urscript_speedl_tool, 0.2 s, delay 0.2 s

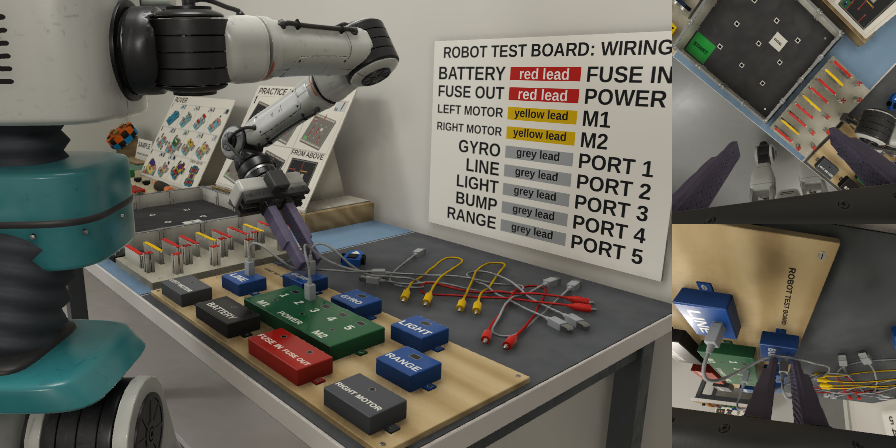R -50 310 975, 47 66 -58, 78 -1 62, 19. L -353 33 1164, 0 100 0, 100 0 -4, 128. Base. Camera 364, 0 25 97, 100 0 0

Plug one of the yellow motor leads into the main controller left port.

speedl(in_tool([0.002, -0.001, -0.027, 0.00, 0.00, 0.00]), a=5) # right
rq_move(214) # right
speedl(in_tool([0.000, 0.000, 0.000, 0.00, 0.00, 0.00]), a=5) # left
rq_move(0) # left
set_base([0.000, 0.000, 0.00])
